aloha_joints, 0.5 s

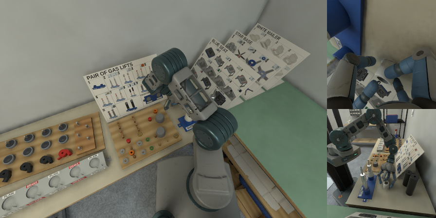R joints 3 -45 55 103 45 38 9, 563 30 32, 11 -66 -75, 98 18 0, 64, tips 0 -30 158, 20 0 125, 0 53 161, -21 0 125. Torso joints 589. Base. Head 1 57. Camera 10 164 788, 55 1 -84, 2 -100 0
[0.051, -0.790, 0.967, 1.793, 0.786, 0.656, 0.153, 0.40, 0.000, -0.030, 0.158, 0.020, 0.000, 0.125, 0.000, 0.053, 0.161, -0.021, 0.000, 0.125, 0.589, 0.000, 0.000, 0.000, 0.018, 0.993]

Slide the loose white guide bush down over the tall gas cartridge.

[0.142, -0.802, 0.713, 1.898, 0.635, 0.696, 0.106, 0.43, 0.000, -0.031, 0.158, 0.020, 0.000, 0.124, 0.000, 0.057, 0.160, -0.020, 0.000, 0.125, 0.589, 0.000, 0.000, 0.000, 0.016, 0.993]
